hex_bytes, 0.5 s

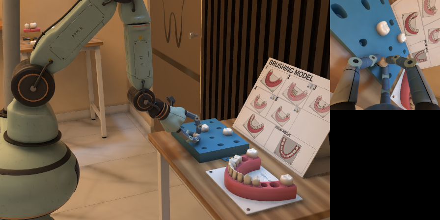R 96 597 1303, 71 64 28, 62 -38 -69, 17, tips 0 -19 146, 9 6 143, -15 11 146. Base. Camera 658, -1 36 93, 100 2 0

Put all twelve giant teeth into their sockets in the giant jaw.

92AA856547717AF88CFBD8007F48078008008007F2800808800800800
